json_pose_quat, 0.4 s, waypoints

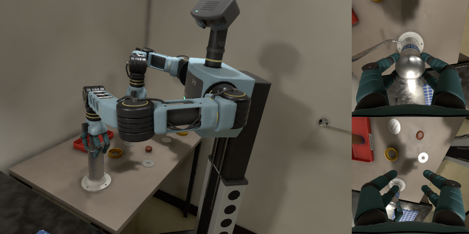R 312 -139 247, 0 0 -100, -93 38 0, 51, tips 19 -33 131, 19 33 131, -19 33 131, -19 -33 131. L 468 -5 158, 0 0 -100, -62 79 0, 38, tips 20 27 130, 19 -28 131, -19 -27 130, -19 27 131. Base. Camera 392 790 664, -25 -88 -40, -97 22 12
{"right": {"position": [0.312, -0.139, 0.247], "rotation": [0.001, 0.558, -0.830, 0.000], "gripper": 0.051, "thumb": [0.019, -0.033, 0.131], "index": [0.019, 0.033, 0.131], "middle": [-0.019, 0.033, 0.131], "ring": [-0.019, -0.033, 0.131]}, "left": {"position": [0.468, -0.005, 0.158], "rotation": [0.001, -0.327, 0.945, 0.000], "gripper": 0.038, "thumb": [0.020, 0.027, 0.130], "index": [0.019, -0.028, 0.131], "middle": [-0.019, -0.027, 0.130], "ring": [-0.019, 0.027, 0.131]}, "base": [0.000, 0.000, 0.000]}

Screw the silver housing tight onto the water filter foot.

{"right": {"ring": [-0.019, -0.034, 0.131]}, "left": {"position": [0.467, -0.005, 0.157], "rotation": [0.001, -0.335, 0.942, 0.000], "gripper": 0.045, "thumb": [0.020, 0.031, 0.130], "index": [0.019, -0.032, 0.131], "middle": [-0.019, -0.032, 0.130], "ring": [-0.019, 0.031, 0.131]}}
